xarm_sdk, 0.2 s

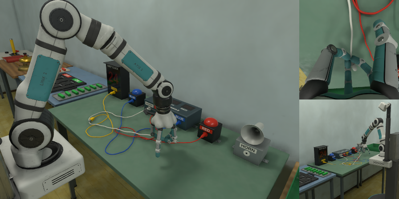R 500 -194 61, 8 -6 -99, 64 -76 10, 2, tips 0 -8 132, 91 -30 144, 8 7 133, -8 5 133, -89 -29 145. Base. Camera -67 -647 582, 65 64 -41, 70 -71 2
arm.set_servo_cartesian([500.2, -193.8, 61.1, 174.3, -1.2, 40.4])
arm.set_gripper_position(12)
arm.move_thumb(0.0, -7.9, 131.8)
arm.move_index(90.7, -29.5, 144.5)
arm.move_middle(7.9, 6.9, 133.0)
arm.move_ring(-7.7, 4.7, 132.7)
arm.move_little(-89.5, -29.4, 144.6)
base.move(0.0, 0.0, 0.0)

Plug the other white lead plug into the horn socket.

arm.set_servo_cartesian([511.9, -238.3, 62.1, 173.3, -1.5, 50.9])
arm.set_gripper_position(1)
arm.move_thumb(0.0, -1.2, 126.6)
arm.move_index(89.0, -29.0, 144.9)
arm.move_middle(0.7, 0.7, 126.8)
arm.move_ring(0.3, -0.1, 126.5)
arm.move_little(-89.8, -29.3, 144.7)
base.move(0.2, -0.1, 0.0)
